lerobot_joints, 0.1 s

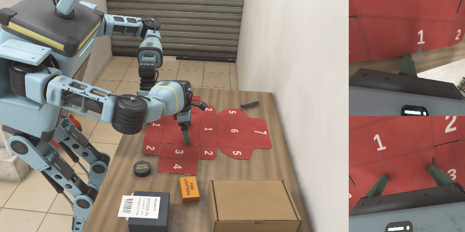R joints 101 16 -96 83 68 -76 72, 549 -46 16, 18 0 -98, -2 -100 0, 109. L joints 101 37 -105 122 68 -53 76, 362 46 18, 1 -41 -91, -24 -89 40, 0. Torso joints 426. Base. Camera 560 -1042 799, -6 82 -58, 100 7 1
{"right_j1.pos": 101.4, "right_j2.pos": 15.9, "right_j3.pos": -95.9, "right_j4.pos": 82.8, "right_j5.pos": 68.4, "right_j6.pos": -75.8, "right_j7.pos": 71.9, "right_grip.pos": 99, "left_j1.pos": 101.5, "left_j2.pos": 36.7, "left_j3.pos": -105.2, "left_j4.pos": 122.4, "left_j5.pos": 67.9, "left_j6.pos": -52.6, "left_j7.pos": 76.3, "left_grip.pos": 0, "t1.pos": 426.3, "forward.pos": 0.0, "left.pos": 0.0, "turn_left.pos": 0.0}

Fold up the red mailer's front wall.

{"right_j1.pos": 99.9, "right_j2.pos": 15.3, "right_j3.pos": -96.8, "right_j4.pos": 81.1, "right_j5.pos": 67.8, "right_j6.pos": -74.2, "right_j7.pos": 71.0, "right_grip.pos": 100, "left_j1.pos": 100.4, "left_j2.pos": 37.4, "left_j3.pos": -105.5, "left_j4.pos": 127.2, "left_j5.pos": 53.1, "left_j6.pos": -55.1, "left_j7.pos": 83.6, "left_grip.pos": 0, "t1.pos": 425.3, "forward.pos": 0.1, "left.pos": 0.0, "turn_left.pos": 0.0}
